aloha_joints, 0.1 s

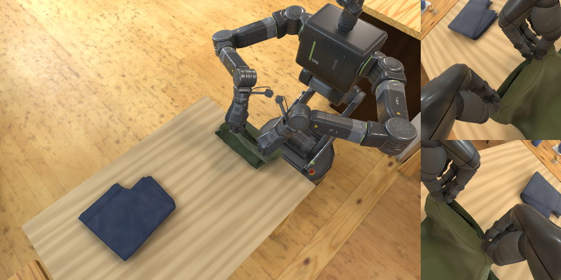R joints 86 29 -69 95 67 -80 45, 543 -46 943, -16 8 -98, 93 34 -12, 0, tips 17 37 124, 22 53 126, 2 50 126, -12 47 122, -28 49 110. L joints 103 35 -93 97 80 -65 48, 539 73 944, -17 -8 -98, -93 34 13, 0, tips 17 -39 124, 22 -52 126, 5 -47 124, -13 -47 122, -27 -49 109. Torso joints 232. Base. Camera 1111 375 1965, -36 -39 -85, -73 69 -1
[1.799, 0.611, -1.622, 1.692, 1.398, -1.127, 0.841, 0.00, 0.017, -0.039, 0.124, 0.022, -0.052, 0.126, 0.005, -0.047, 0.124, -0.013, -0.047, 0.122, -0.027, -0.049, 0.109, 1.495, 0.501, -1.208, 1.656, 1.162, -1.393, 0.790, 0.00, 0.017, 0.037, 0.124, 0.022, 0.053, 0.126, 0.002, 0.050, 0.126, -0.012, 0.047, 0.122, -0.028, 0.049, 0.110, 0.232, 0.000, 0.000, 0.000]

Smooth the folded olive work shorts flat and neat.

[1.850, 0.652, -1.626, 1.811, 1.374, -1.145, 0.923, 0.00, 0.021, -0.081, 0.099, 0.018, -0.024, 0.112, 0.005, -0.038, 0.119, -0.013, -0.047, 0.122, -0.027, -0.049, 0.109, 1.518, 0.534, -1.194, 1.776, 1.148, -1.438, 0.863, 0.00, 0.022, 0.079, 0.099, 0.018, 0.024, 0.112, 0.005, 0.037, 0.118, -0.012, 0.047, 0.121, -0.028, 0.049, 0.110, 0.231, 0.000, 0.000, 0.000]
